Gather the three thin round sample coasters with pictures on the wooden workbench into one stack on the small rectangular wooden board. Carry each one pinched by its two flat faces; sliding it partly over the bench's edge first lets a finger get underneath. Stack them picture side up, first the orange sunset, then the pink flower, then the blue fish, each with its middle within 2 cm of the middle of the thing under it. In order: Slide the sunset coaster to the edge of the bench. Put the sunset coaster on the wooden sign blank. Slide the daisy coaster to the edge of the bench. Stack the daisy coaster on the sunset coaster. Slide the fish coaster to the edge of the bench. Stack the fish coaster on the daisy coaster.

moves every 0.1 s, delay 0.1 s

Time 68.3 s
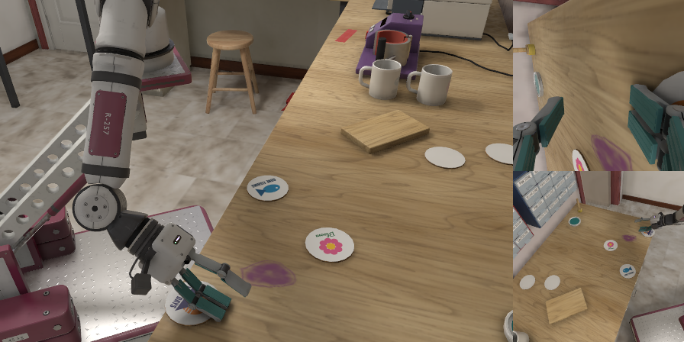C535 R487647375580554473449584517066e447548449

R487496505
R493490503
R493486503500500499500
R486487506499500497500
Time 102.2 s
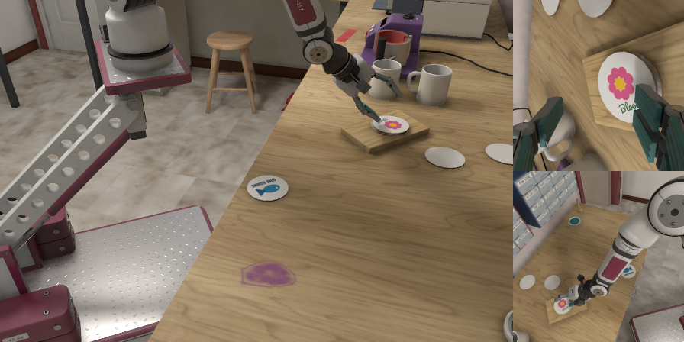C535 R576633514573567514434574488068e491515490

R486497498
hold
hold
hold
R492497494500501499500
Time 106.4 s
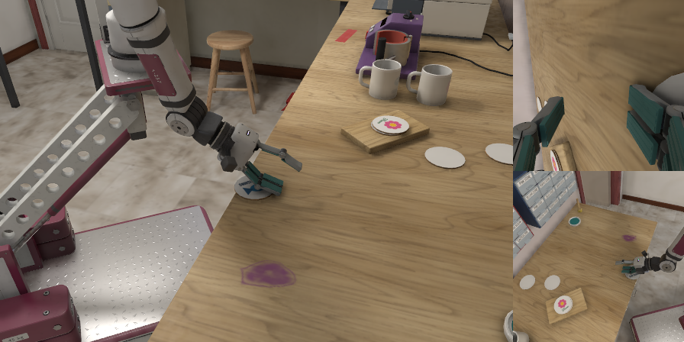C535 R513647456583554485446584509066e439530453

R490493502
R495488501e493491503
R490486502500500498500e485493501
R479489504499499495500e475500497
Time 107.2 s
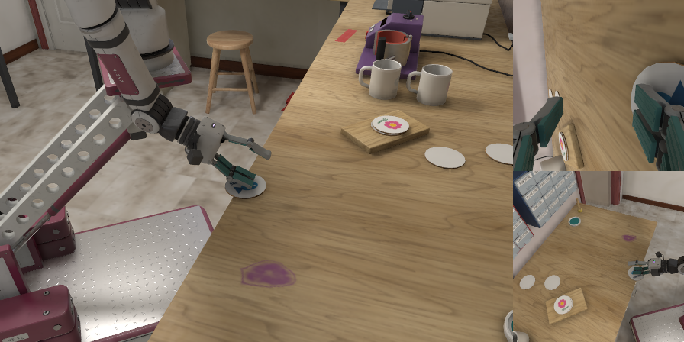C535 R497642459588546486455589507068e422530452

R458510508498497489500
R465520507499498489500
R477521506499498492500
R485517504499498495500e482530498
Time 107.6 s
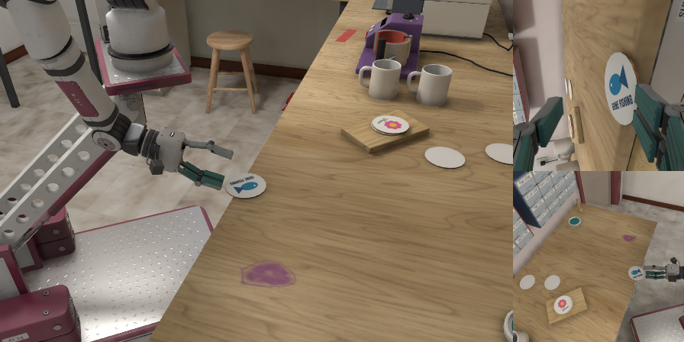C535 R477648462595529488471596504068e402547450

R494509502500499497500e490516499
R498502501
R500499501
hold
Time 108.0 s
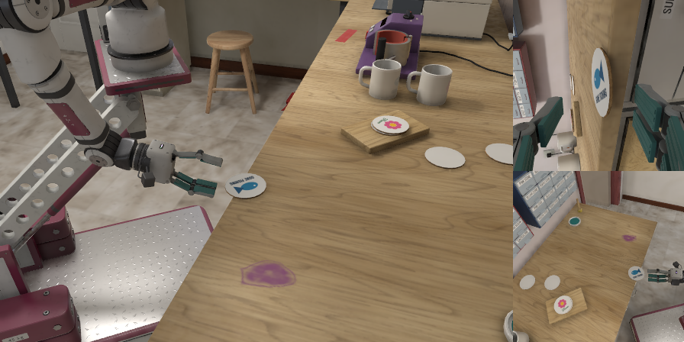C535 R475651463596525490475597503068e399551450

R501499500
R505499500
R511498499
R517498499
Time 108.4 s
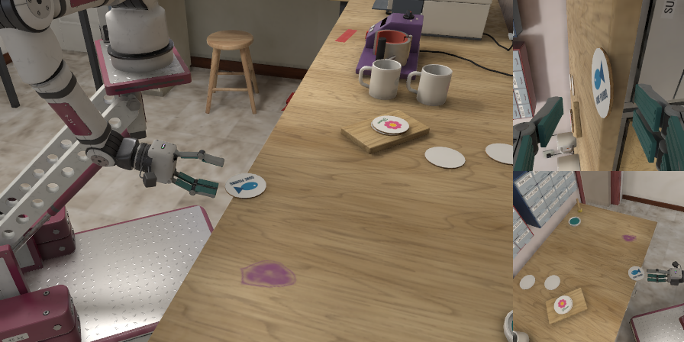C535 R476651463596526490474597503068e400551449

R521498499
R518498499
R513497499
R508498500
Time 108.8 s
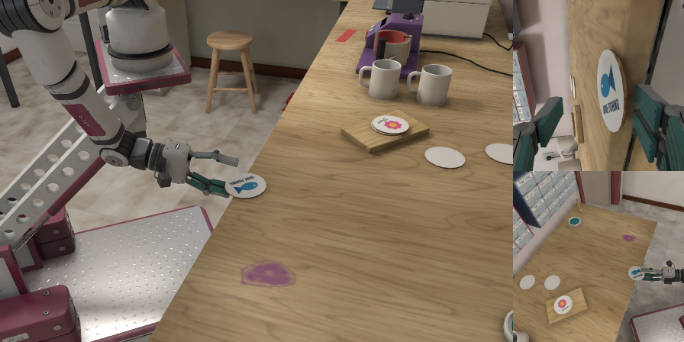C535 R485651462596526490475597503068e406552448

hold
R501499500
R500499500500500500460
R500499500500500500460
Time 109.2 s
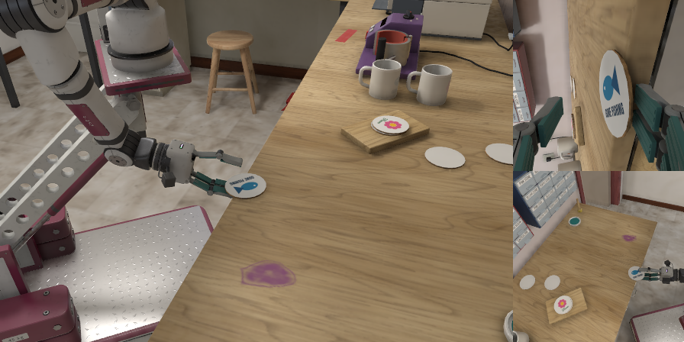C535 R486651462596526490474597503068e407552448

R499498501500500500460
R499498501500500500460
R500498500500500500474
R500499500
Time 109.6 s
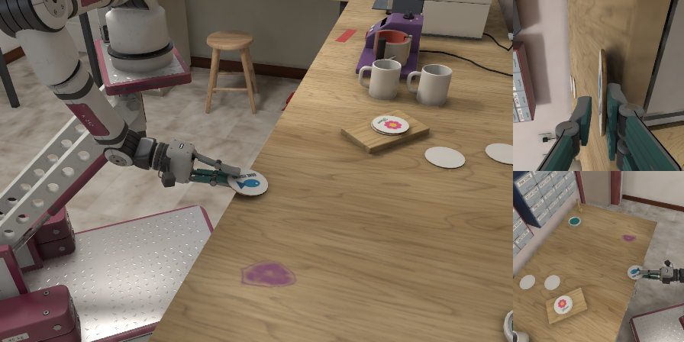C535 R486651462596526490474597503003e407552448

hold
hold
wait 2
R500489501
R501479502
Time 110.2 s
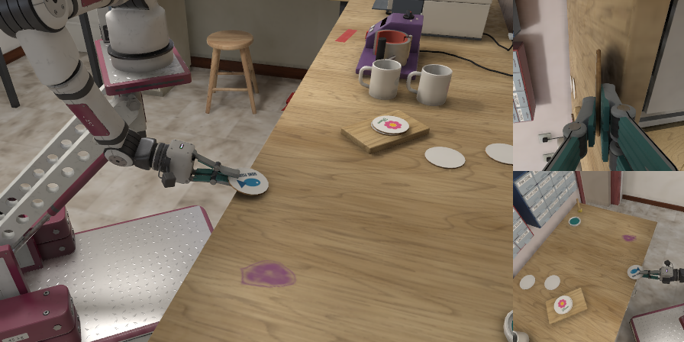C535 R486651462596526490474597503003e407550448

R510472504
R522471508499499501500
R535479513499497501500e523483501
R544489516500497501500e530495498
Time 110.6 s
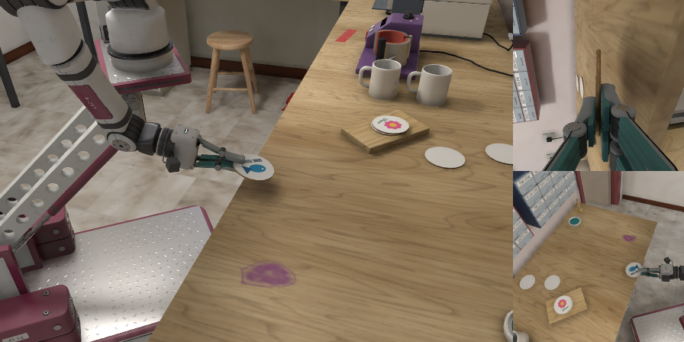C535 R492640464596527491473596502003e413540449

R548494518500497502500e536500497
R548494520500497502500
R546494522500497502500
R546495525500497502500
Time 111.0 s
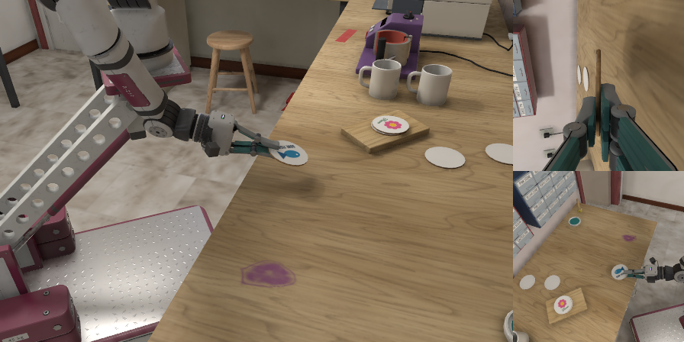C535 R513638472595529495471596501003e430540449

R545494527500497502500e541500505
R543494528500497502500
R541494531500497502500
R540493533500497502500e542498512
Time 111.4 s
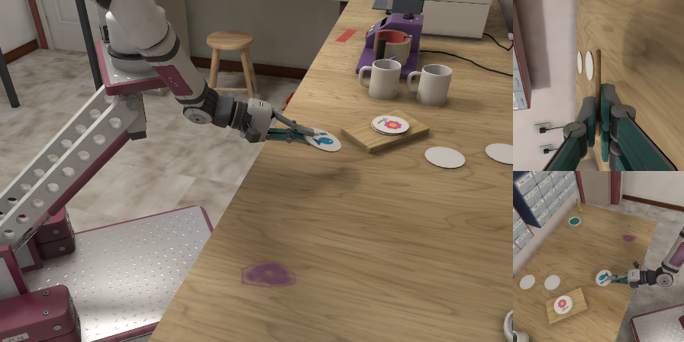C535 R533636484595533500467595499003e449539452

R538493535500497502500e541498514
R536494536500496502500e540497516
R536494535500496502500e539496518
R538493534500497502500e539495521
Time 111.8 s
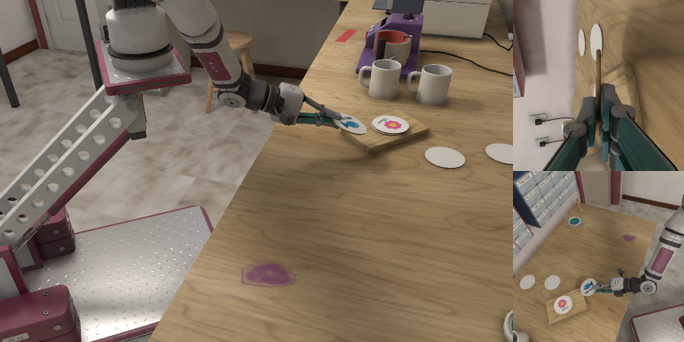C535 R550634499593535505465593498003e466538458

R538493532500497502500e536495522
R537494530500497502500e532496521
R530495524500497502500e523496516
R520495516
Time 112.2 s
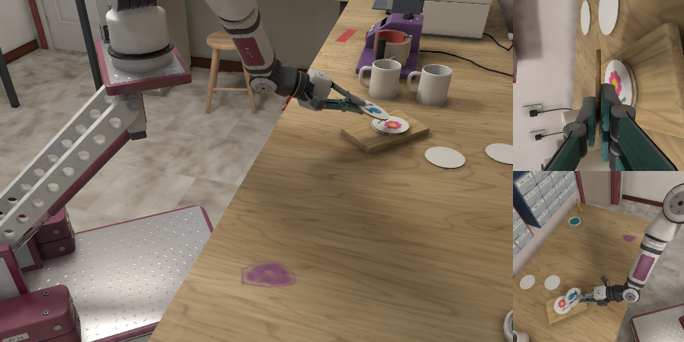C535 R566632512592538509462592496003e480536467

R510497508500499500500
hold
hold
hold
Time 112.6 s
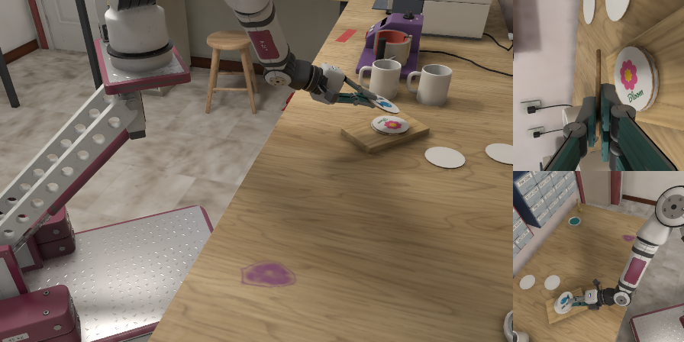C535 R570631515592539510461592496003e482535469

hold
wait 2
R499498499
hold
hold
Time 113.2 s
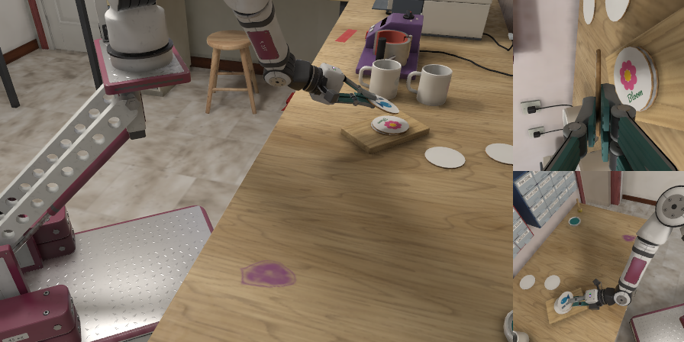C535 R570631515592539510461592496003e482535468

hold
R504506501
R510513502
R513517502
R512518502
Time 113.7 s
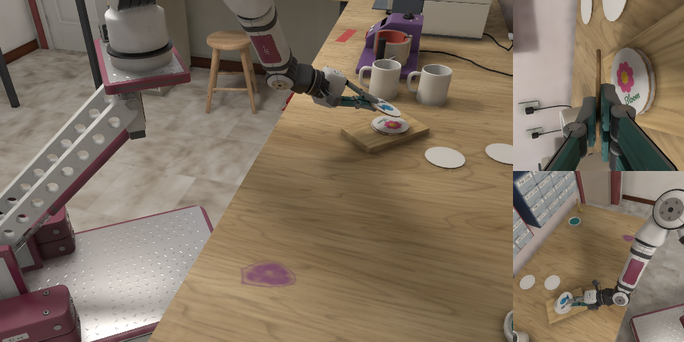C535 R572635515592539510462592496003e484539469

R508515501e507518500
R503509500
R500503500
R499499500
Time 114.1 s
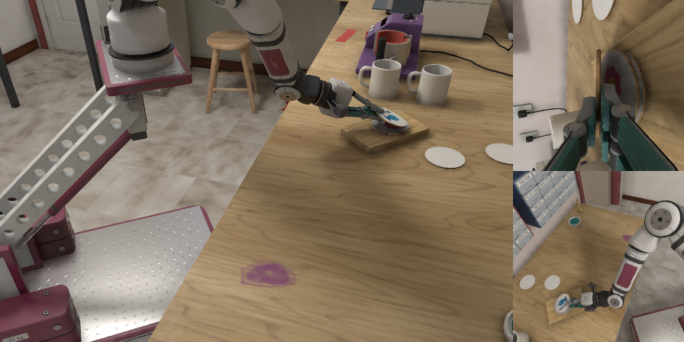C535 R576642516592539510461592496003e487546469

hold
hold
R499498500500500500520
hold
hold
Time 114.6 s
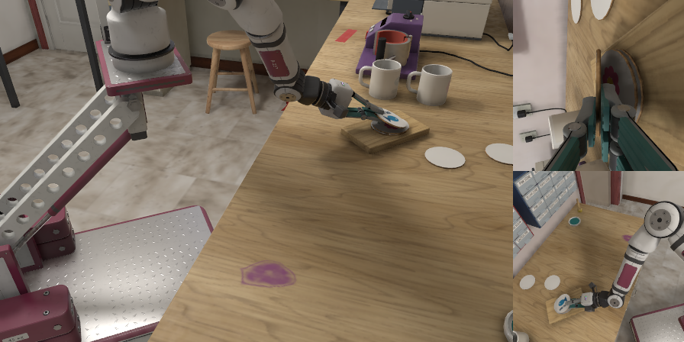C535 R576642516592539510461592496007e487546469

hold
R499499501500500501500
R500499501499500504500
R500500501499500507500
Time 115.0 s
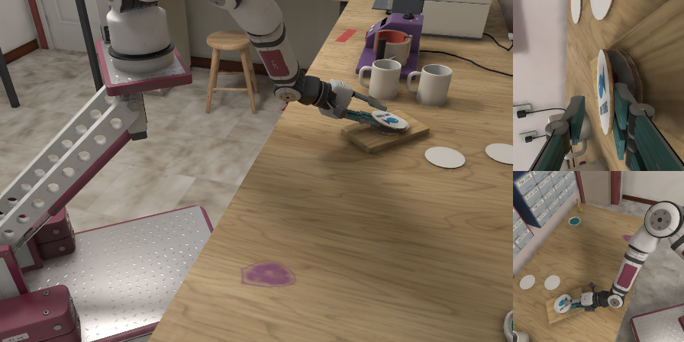C535 R576642516591540510460592496026e488544470

R500500501499500512500
R499501500498500517500
R498500500497500519500e510461528
R496500501498500519500
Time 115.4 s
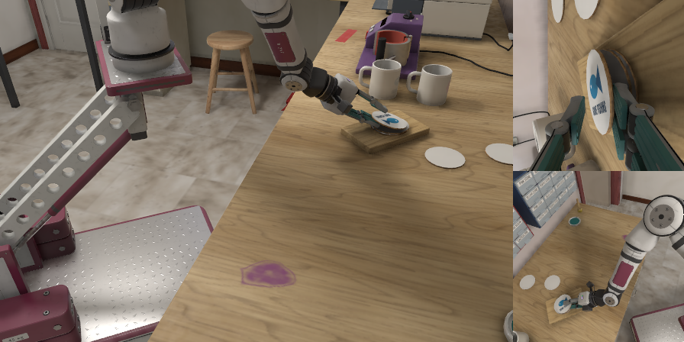C535 R576643515581558509443582493026e492531479

R494500501498500518500
R492498500498500517500
R486489499499500512500
R481479498499500507500
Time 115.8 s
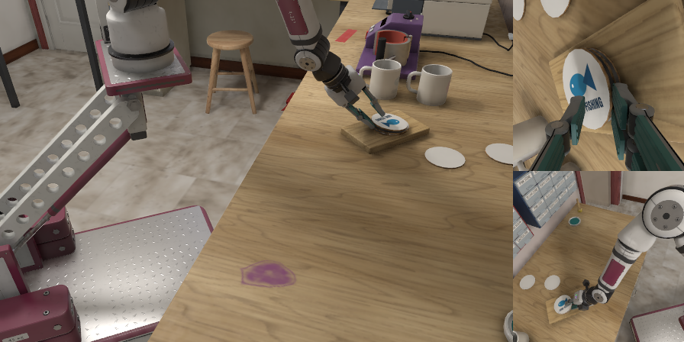C535 R574643515564576508424565491026e494518491

R475468497
R470460497499500501540e468461503
R465458496500500500540
R464461497500500500540
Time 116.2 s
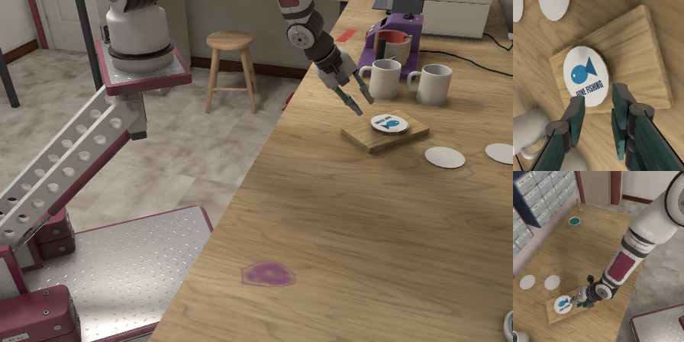C535 R562629514561579507422562491035e481502493

R471470498500500500540
R480479499500500500540
R490489499500500500539
hold
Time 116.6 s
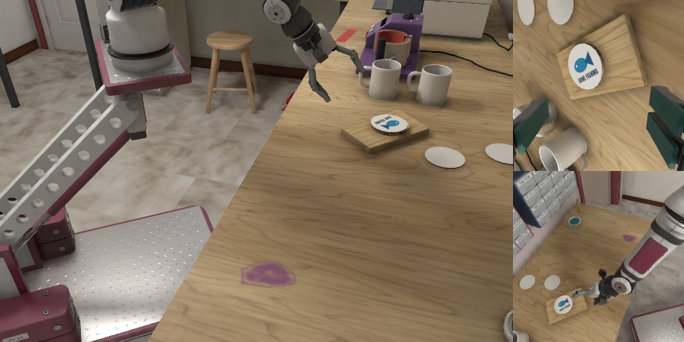C535 R551617513561579506422562491115e471493495

hold
hold
hold
hold
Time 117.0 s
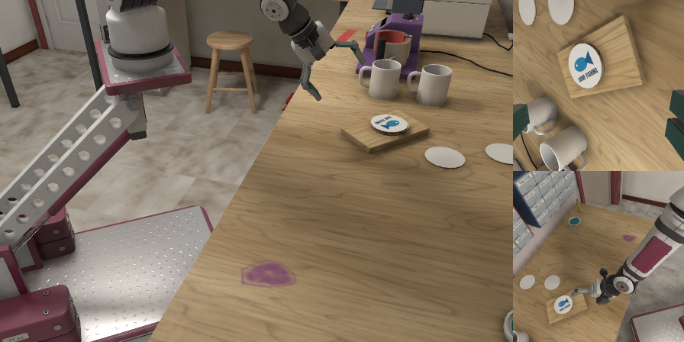C535 R551617513561579506422562491120e471493495

hold
hold
hold
hold
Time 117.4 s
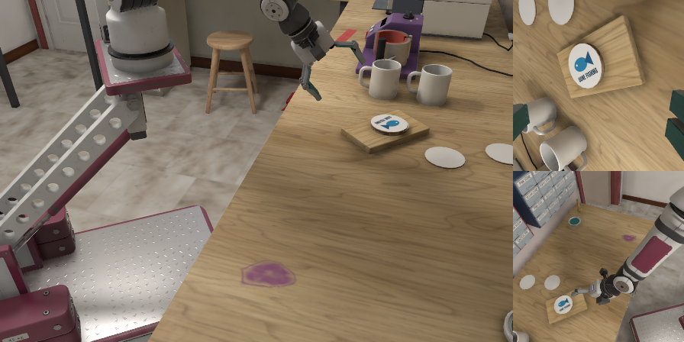C535 R551617513561579506422562491120e471493495

done
